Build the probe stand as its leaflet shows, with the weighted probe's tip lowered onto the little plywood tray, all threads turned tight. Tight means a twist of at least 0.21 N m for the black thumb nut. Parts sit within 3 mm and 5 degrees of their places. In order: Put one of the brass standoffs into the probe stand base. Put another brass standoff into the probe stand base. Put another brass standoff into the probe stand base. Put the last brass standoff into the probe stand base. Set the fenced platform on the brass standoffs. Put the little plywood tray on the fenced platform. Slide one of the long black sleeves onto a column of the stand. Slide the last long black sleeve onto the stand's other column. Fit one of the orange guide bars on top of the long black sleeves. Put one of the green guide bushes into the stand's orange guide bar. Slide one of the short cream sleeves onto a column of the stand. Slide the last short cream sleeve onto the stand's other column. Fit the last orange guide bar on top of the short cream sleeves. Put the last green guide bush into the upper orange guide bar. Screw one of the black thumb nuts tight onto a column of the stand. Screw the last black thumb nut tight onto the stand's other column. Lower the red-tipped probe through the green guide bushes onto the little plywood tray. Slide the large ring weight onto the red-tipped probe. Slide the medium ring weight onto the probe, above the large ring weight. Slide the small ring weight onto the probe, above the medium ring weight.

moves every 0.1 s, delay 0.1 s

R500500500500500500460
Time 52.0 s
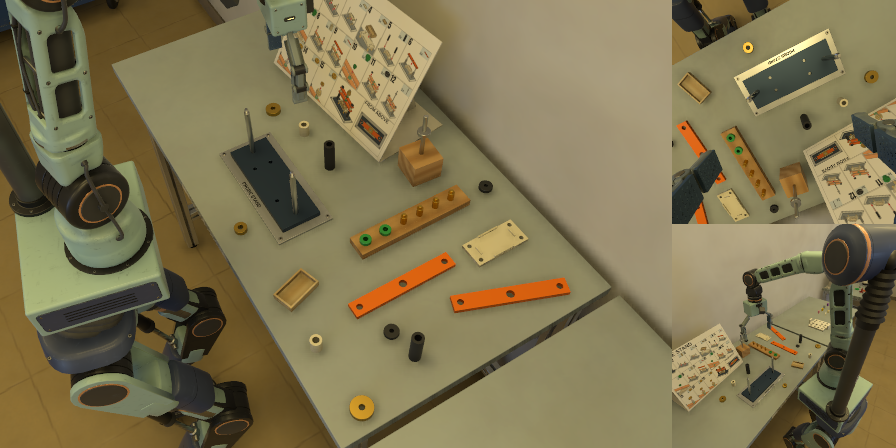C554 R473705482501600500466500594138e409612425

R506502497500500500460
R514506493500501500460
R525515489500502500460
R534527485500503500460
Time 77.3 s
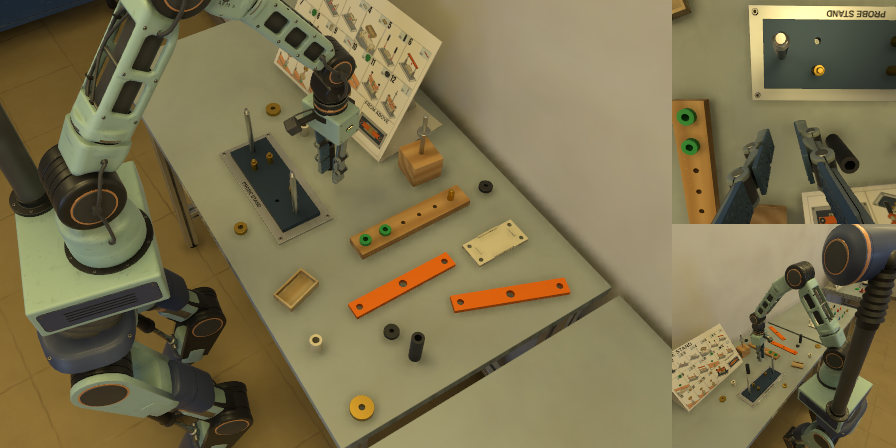C554 R499762475499600500430499571028e446631443

R563495496500510499500
R564496496500510499500
R563498497500510499500
R564501496500509499500
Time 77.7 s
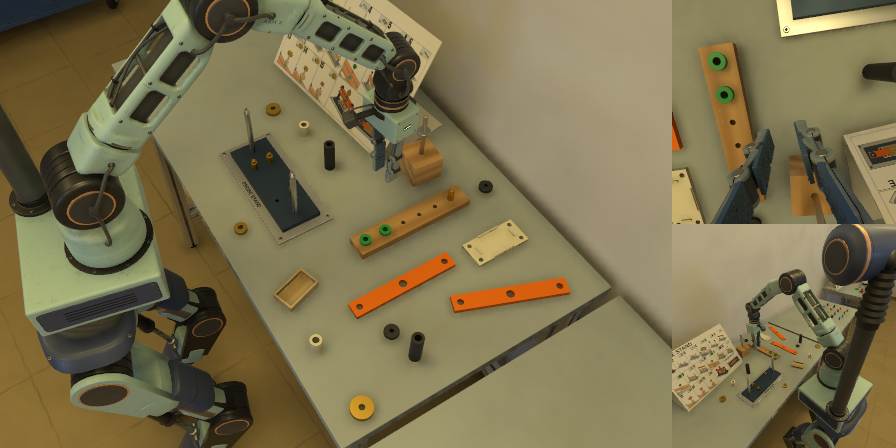C554 R527760474499600500442500581028e459643444

R562503496500507499500
R557505497500505499500
R550507498500503498500
R532512499
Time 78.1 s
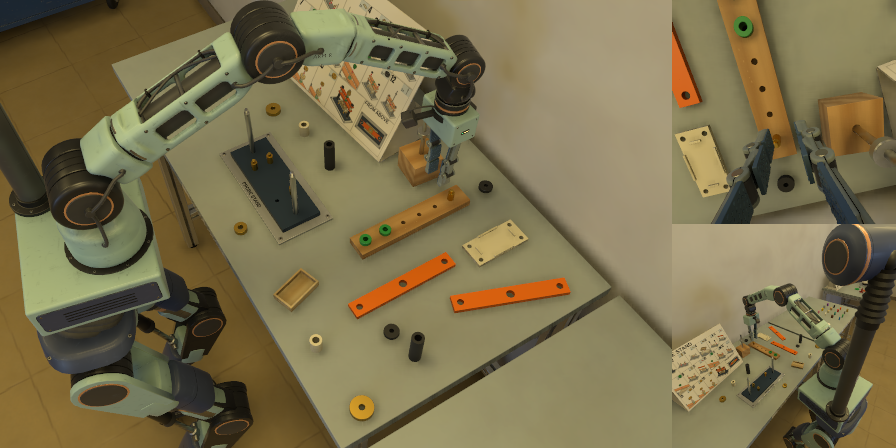C554 R551762472499600499449500586028e474664445

R516515499
R506511501
R502504501501500499500
hold
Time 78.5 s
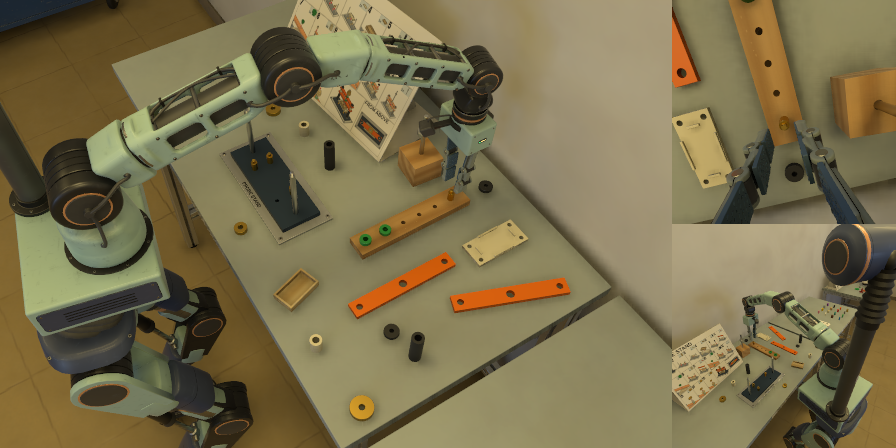C554 R556766472500600500449500586028e477670445

hold
R500511501
R500522500
R500527500
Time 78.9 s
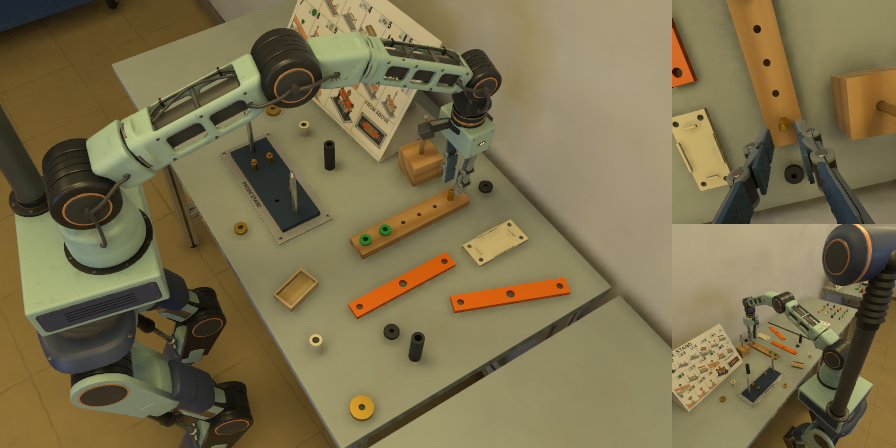C554 R555771472500600500449500586028e477672445

R500523500
R500514500
hold
hold
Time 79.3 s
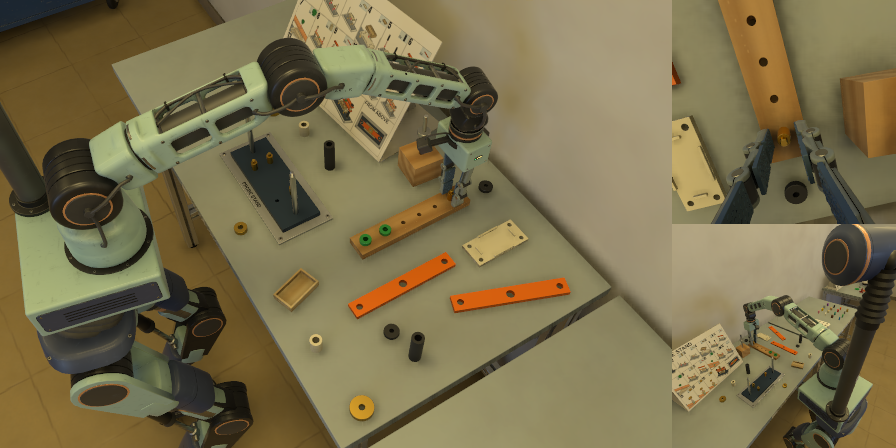C554 R556777472500600500449500586028e478676445

R500499500500500500479
R500500500
hold
hold
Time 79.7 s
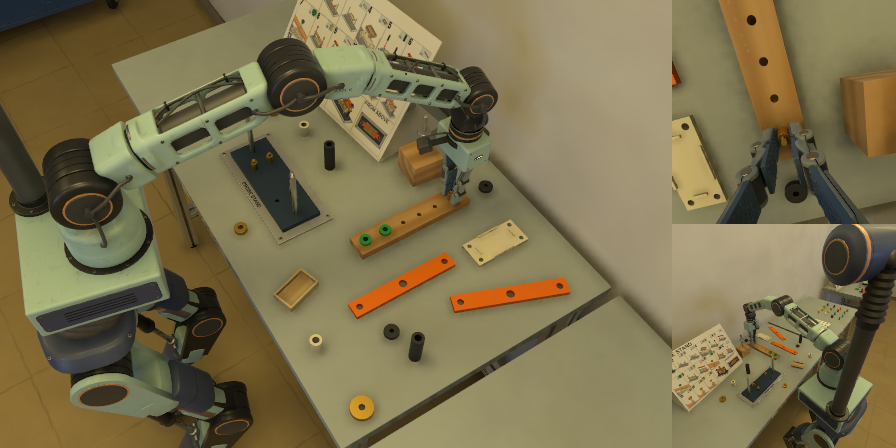C554 R556777472500600500449500586013e478676445

hold
hold
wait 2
R498490501
R494479502
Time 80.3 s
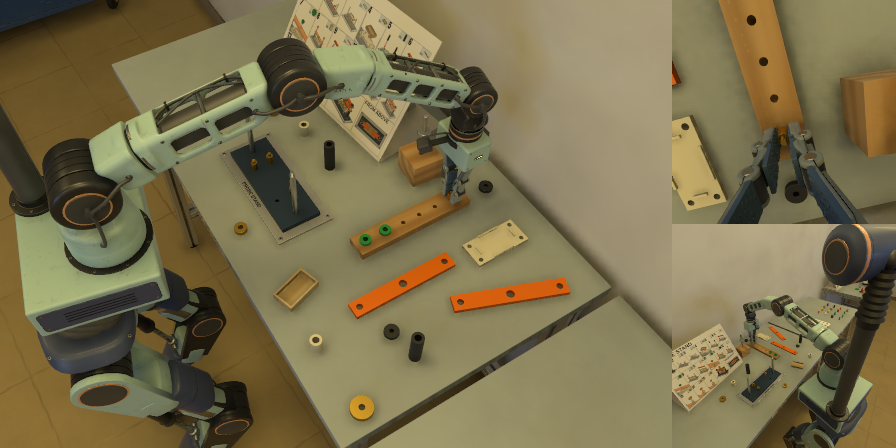C554 R555777472500600500449500586012e478674445

R480474505500502500500
R465476508500503500500
R451478510499505500500
R443479510499506501500
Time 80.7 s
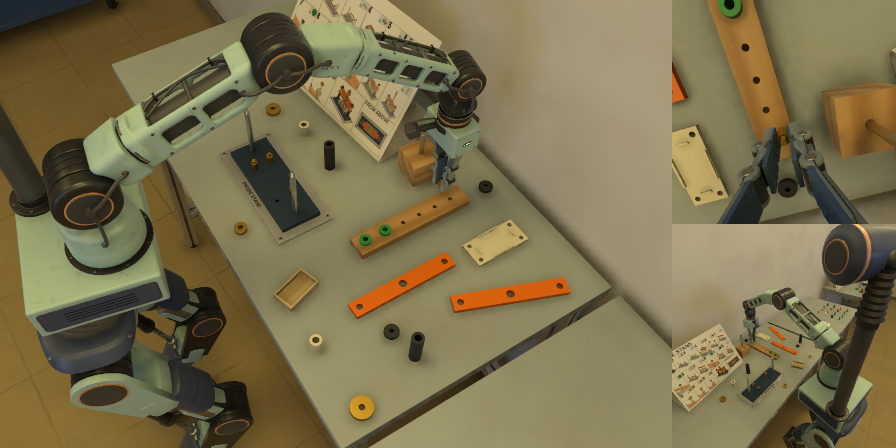C554 R545767474501600501452500588012e468655447

R440481509499507501500
R439484506500508501500
R437485504500509502500
R438485501499509502500
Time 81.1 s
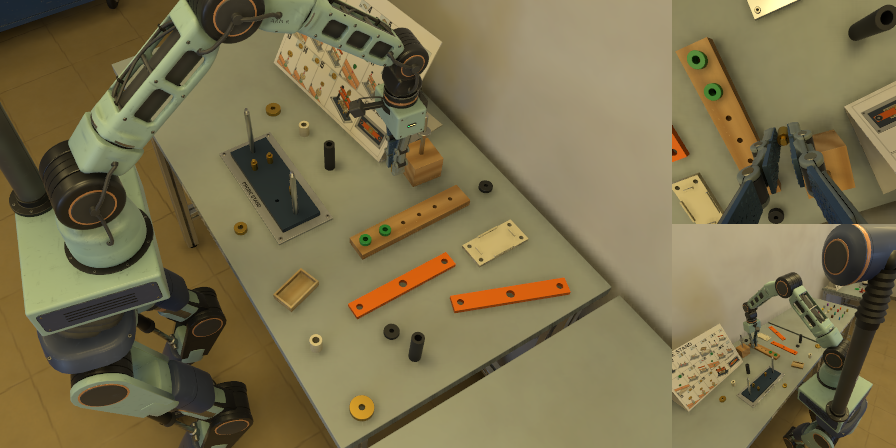C554 R518759478502600501462500592012e450636447

R439485499499509501500
R439485496499509501500
R438484494499508501500
R439486492499506501500
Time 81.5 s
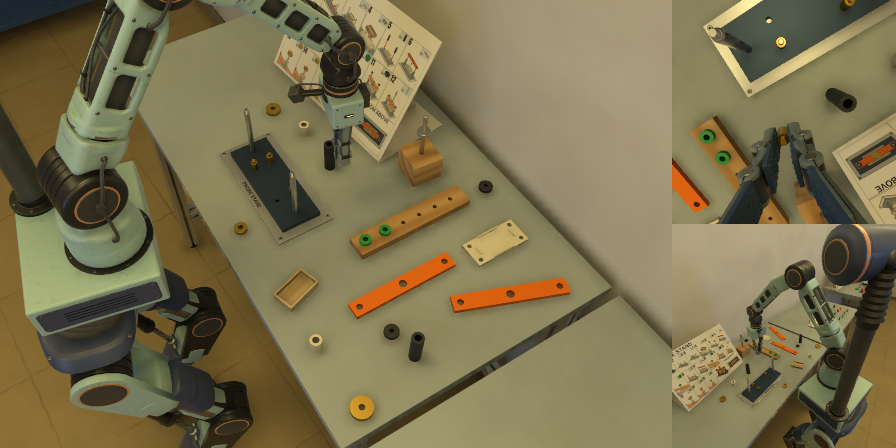C554 R491752477501600500475500597012e432623443

R442491490500505502500
R450499490500503502500
R466512492
R481525496
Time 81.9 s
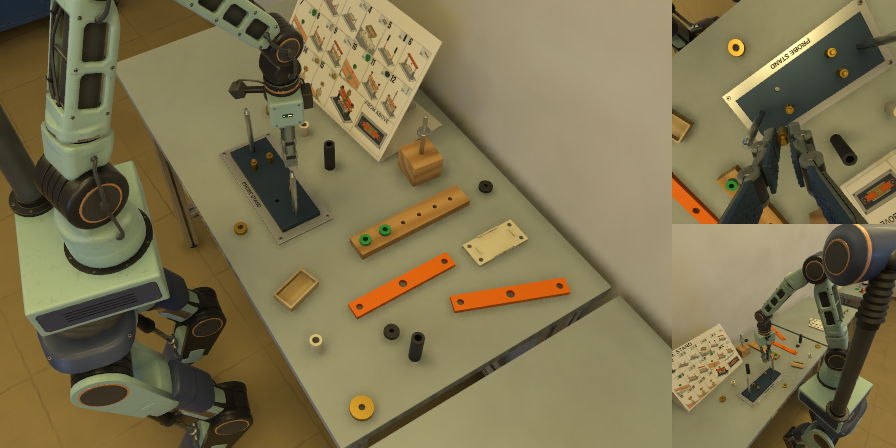C554 R470750473501600501480500598012e420617436

R491540498
R495550499
R498543499
R499528499
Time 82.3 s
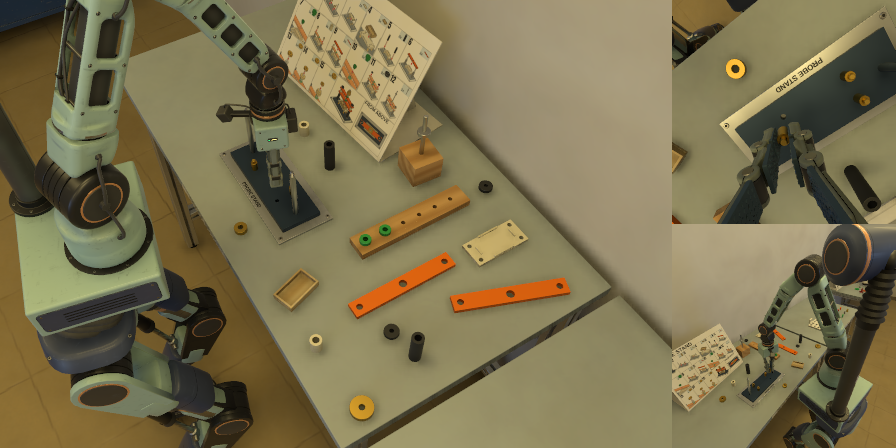C554 R464768472499600499480500598012e430623446

R499513499
hold
hold
hold
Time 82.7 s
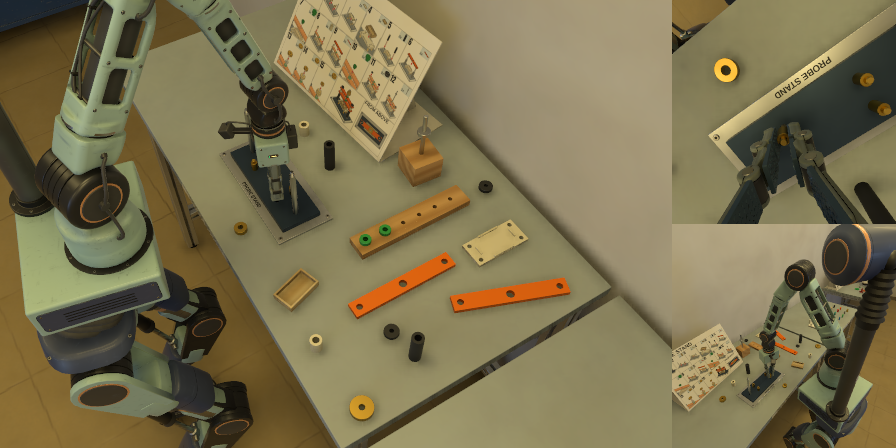C554 R463774471500600500481500598012e432625448

R500501501
R501503500
R501504500
R501505500
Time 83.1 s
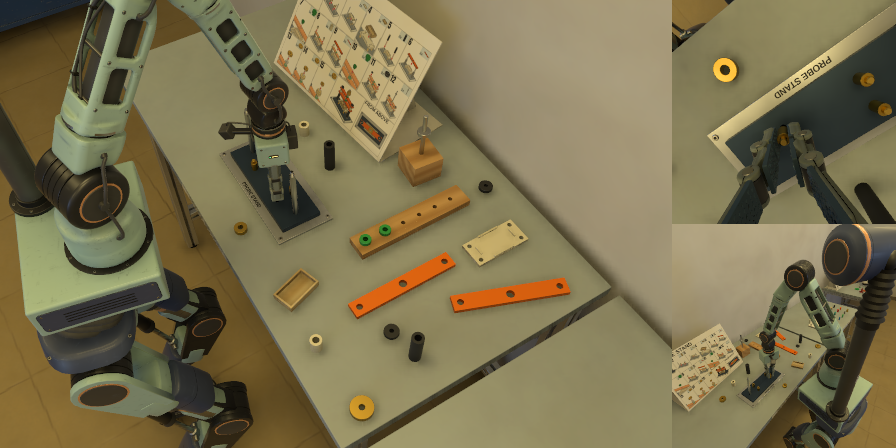C554 R464775471500600500480500598012e433626449

R500506500
R500506500
R500505500
R500505500
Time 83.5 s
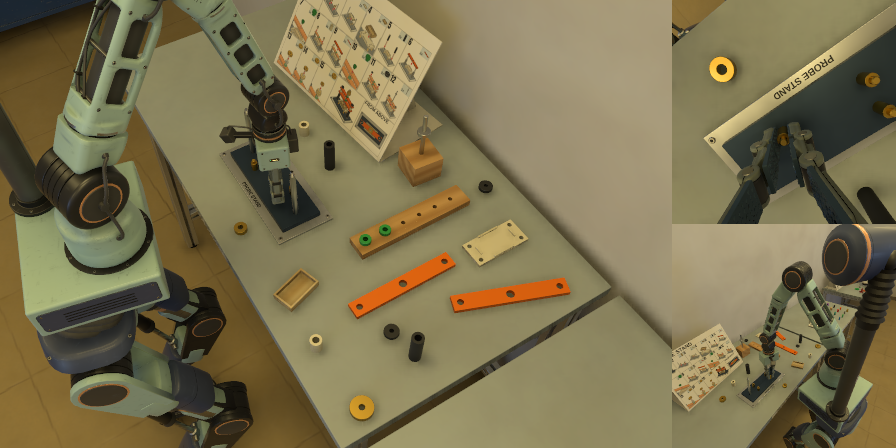C554 R464777471500600500480500598012e435627450

R500504500
hold
R500500500
hold
hold
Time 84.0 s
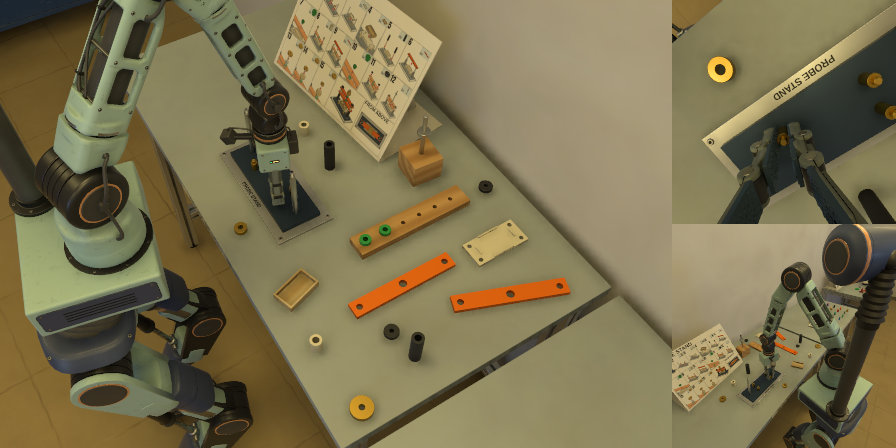C554 R464778471500600500480500598012e435628450

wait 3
R500500500500500500510
R500500500500500500509
hold
hold
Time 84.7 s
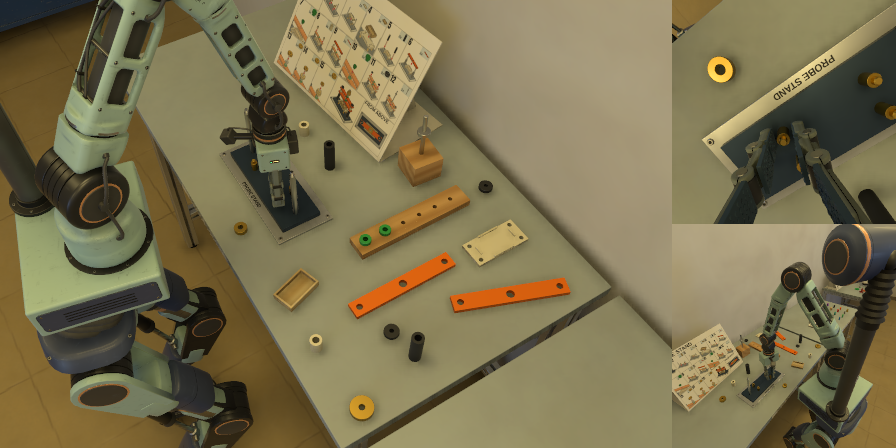C554 R464778472500600500480500598022e435628450

R500495500
R500485500
R500470500
R500456500
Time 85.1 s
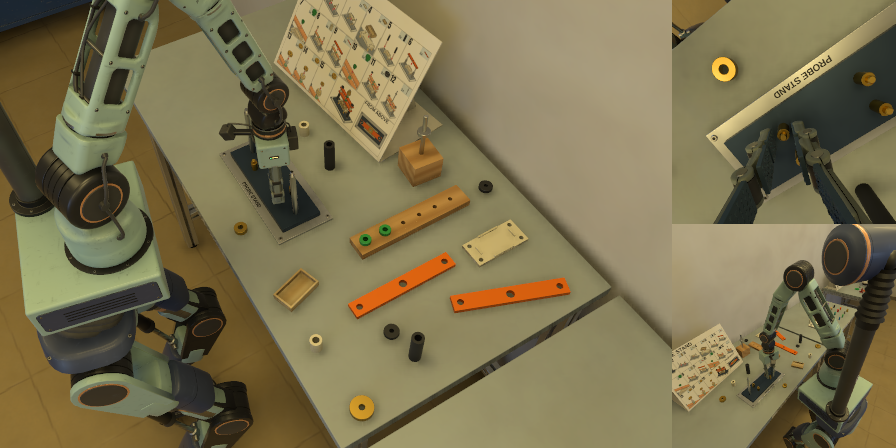C554 R464771471500600500480500598022e430624447

R501447500
R503443499500501500500
R507449494500502500500
R515461486500504501500
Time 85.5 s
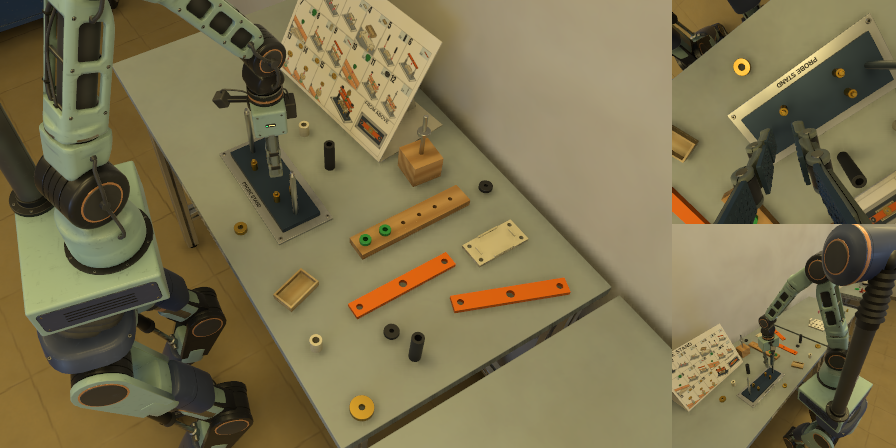C554 R465748470501600501482499598022e416615433

R526476477499508501500
R536490468499512501500
R541504462499515500500
R541516462500516500500
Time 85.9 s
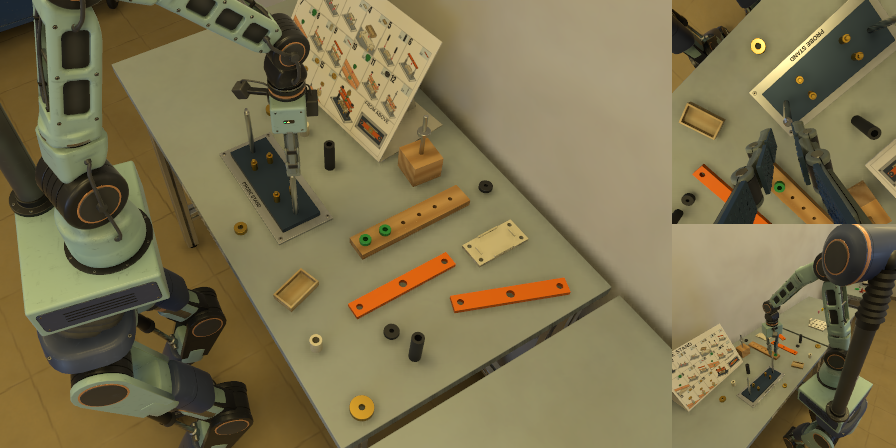C554 R479742457500600500498500600022e419615430

R540524464500517500500
R538529466499516499500
R537532466499515499500
R537533466500514499500
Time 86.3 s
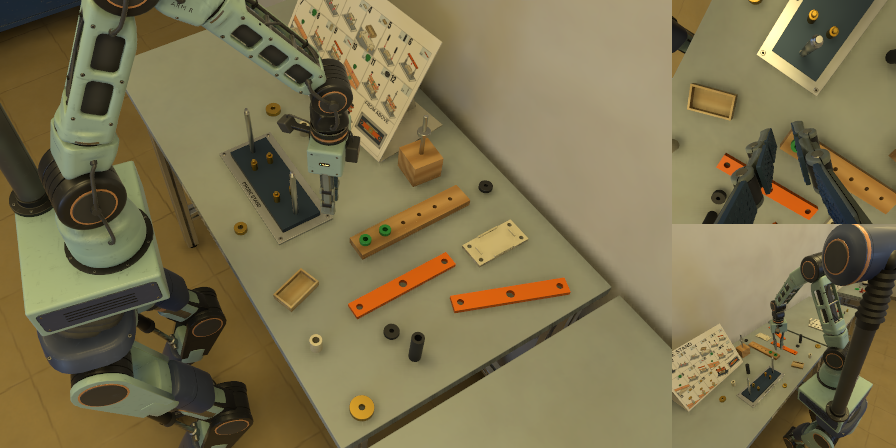C554 R496754442499600500522500597022e436622433

R535533468500511499500
R532533471500507499500
R525531478500504499500
R514525487
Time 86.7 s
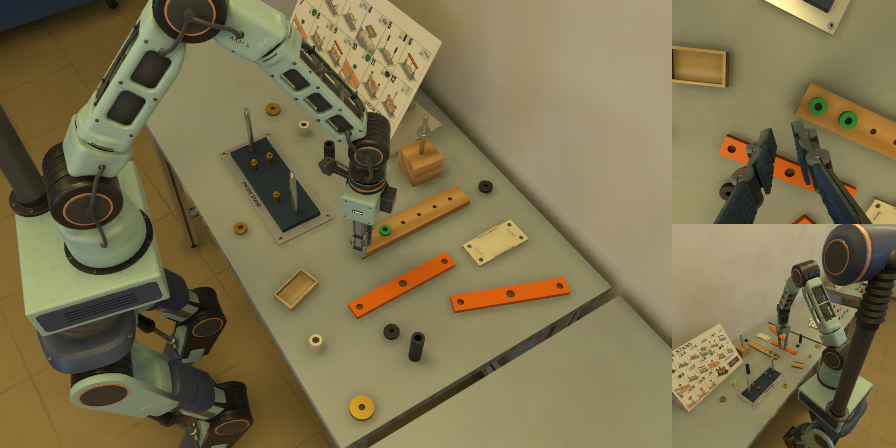C554 R510768430499600501534500594022e453633432

R507516494
R502506499
hold
hold
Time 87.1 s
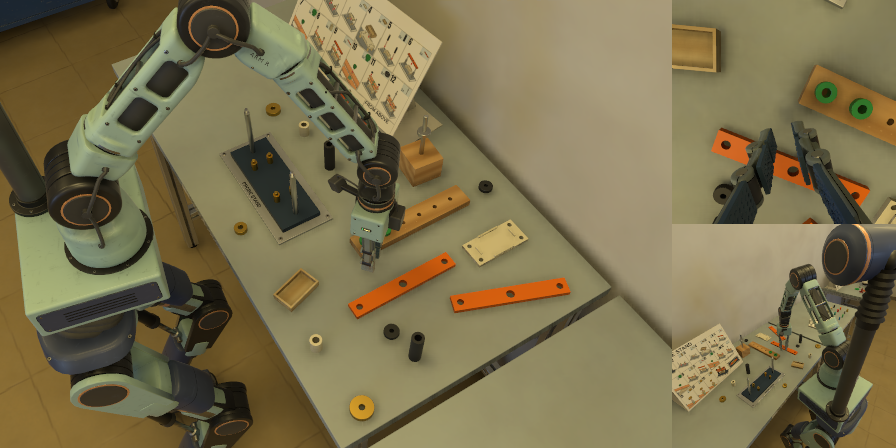C554 R512773428500600501534500594022e456635432

hold
B502502503
B507508514
B514517527
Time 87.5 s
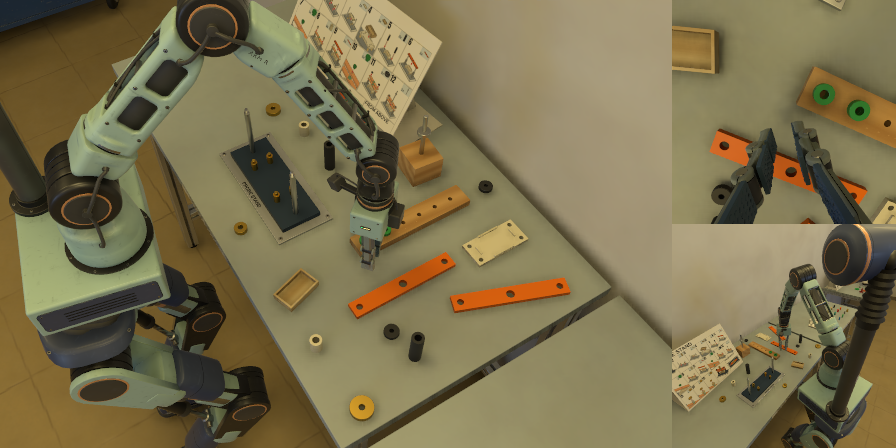C554 R512772431500600501533499594022e457635434

B521525539
B524529544
B524529545
B521526541
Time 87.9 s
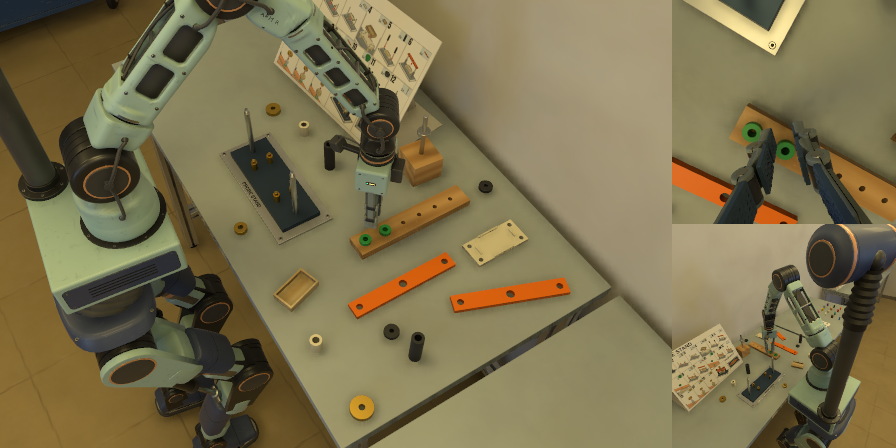C554 R513773462500600500520500598022e458635457

B516520532
B509511518
hold
hold
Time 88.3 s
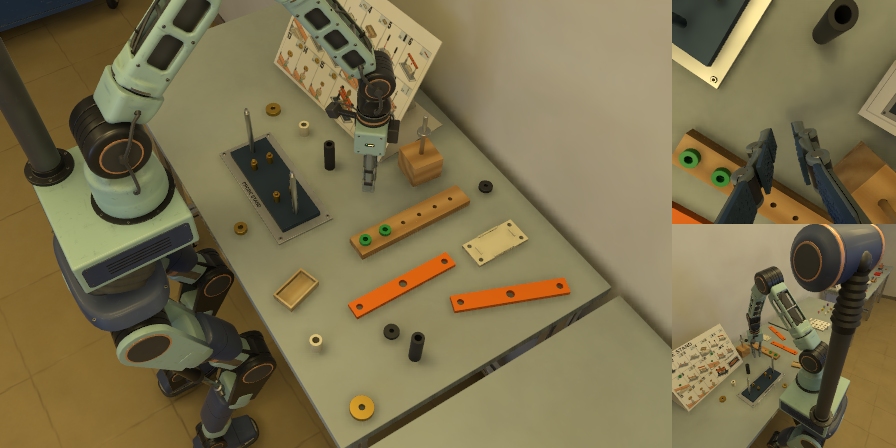C554 R512773477500600500514500599022e457635469

hold
hold
hold
R508495496500498500540
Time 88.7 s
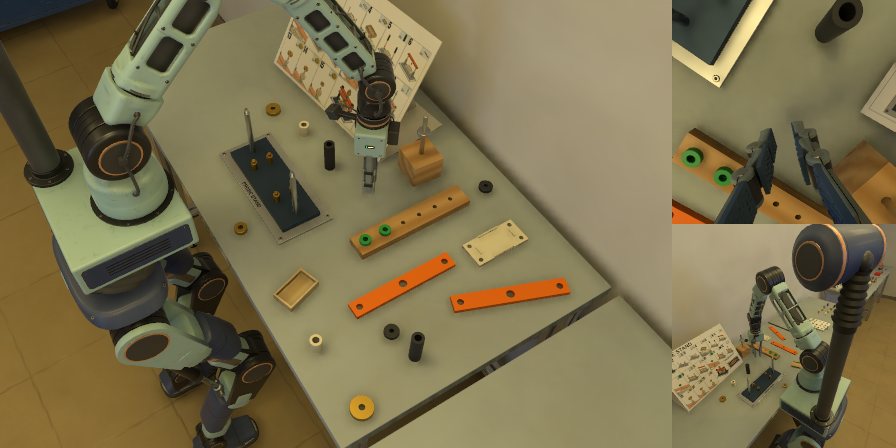C554 R512773476500600500514500599022e457635468

R518490491500496500540
R532488484500491500540
R543490479500487500540
R550494476500483500529
